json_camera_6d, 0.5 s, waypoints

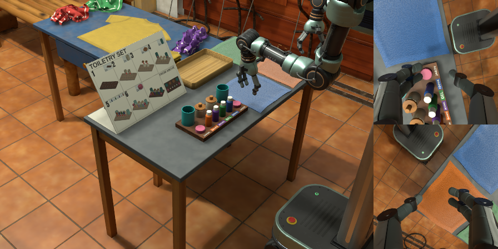R 566 -342 2075, -7 86 50, -100 -5 -6, 51, tips 0 -35 145, 12 33 146, -12 33 146. L 262 -154 1870, 12 71 70, 51 56 -65, 51, tips 0 35 145, 12 -34 146, -12 -34 147. Base. Camera 1117, 1 -80 -60
{"right": {"position": [0.566, -0.342, 2.075], "rotation": [0.025, 0.501, -0.865, -0.997, -0.052, -0.059], "gripper": 0.051, "thumb": [0.000, -0.035, 0.145], "index": [0.012, 0.033, 0.146], "middle": [-0.012, 0.033, 0.146]}, "left": {"position": [0.262, -0.154, 1.870], "rotation": [0.851, -0.435, 0.296, 0.512, 0.557, -0.654], "gripper": 0.051, "thumb": [0.000, 0.035, 0.145], "index": [0.012, -0.034, 0.146], "middle": [-0.012, -0.034, 0.147]}, "base": [0.000, 0.000, 0.000]}

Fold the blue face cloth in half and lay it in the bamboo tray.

{"right": {"position": [0.442, -0.298, 2.078], "rotation": [-0.529, 0.311, -0.790, -0.831, -0.381, 0.406], "gripper": 0.052, "thumb": [0.000, -0.035, 0.145], "index": [0.012, 0.034, 0.146], "middle": [-0.012, 0.034, 0.146]}, "left": {"position": [0.249, -0.185, 1.946], "rotation": [0.664, -0.646, 0.378, 0.730, 0.449, -0.516], "gripper": 0.052, "thumb": [0.000, 0.036, 0.145], "index": [0.012, -0.034, 0.147], "middle": [-0.012, -0.034, 0.147]}, "base": [0.000, 0.000, 0.000]}
